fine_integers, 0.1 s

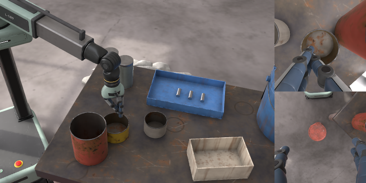R 650 1 1154, 0 0 -100, 0 100 0, 126, tips 0 -75 146, 12 74 147, -12 74 147. L 598 481 855, 11 -1 -99, -15 -99 0, 0, tips 0 -19 145, 12 -22 158, -12 -23 158. Camera 1403 112 1813, -62 37 -69, 49 87 3
65041,67,115353,-2,31415,-18,12610,0,-7487,14559,1151,7361,14675,-1151,7361,14675,59844,48068,85540,31218,-2390,1734,0,0,-1896,14475,1151,-2154,15762,-1152,-2266,15767

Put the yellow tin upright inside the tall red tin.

65041,76,115349,-3,31412,-14,12610,0,-7487,14559,1151,7360,14675,-1151,7361,14675,60009,47828,83564,31170,-2674,1741,0,0,-3717,13010,1151,-1187,15613,-1151,-1393,15658
